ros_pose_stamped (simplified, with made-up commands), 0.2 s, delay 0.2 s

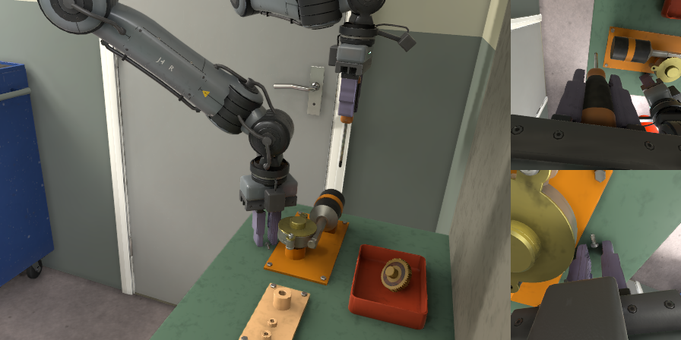R 283 -48 13, 0 0 -100, -78 -62 0, 17. L 381 120 239, 0 1 -100, -4 -100 -1, 28. Base. Camera 506 -734 461, -31 86 -40, 93 36 5
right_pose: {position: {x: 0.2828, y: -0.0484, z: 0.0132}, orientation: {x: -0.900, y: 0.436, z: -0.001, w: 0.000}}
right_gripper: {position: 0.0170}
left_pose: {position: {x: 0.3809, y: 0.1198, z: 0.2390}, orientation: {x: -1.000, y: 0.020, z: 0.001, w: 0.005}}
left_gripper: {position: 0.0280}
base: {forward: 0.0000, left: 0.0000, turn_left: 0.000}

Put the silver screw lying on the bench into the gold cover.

right_pose: {position: {x: 0.2826, y: -0.0486, z: 0.0129}, orientation: {x: -0.900, y: 0.436, z: -0.001, w: 0.000}}
right_gripper: {position: 0.0130}
left_pose: {position: {x: 0.3810, y: 0.1198, z: 0.2393}, orientation: {x: -1.000, y: 0.020, z: 0.001, w: 0.005}}
left_gripper: {position: 0.0000}
base: {forward: 0.0000, left: -0.0001, turn_left: 0.000}
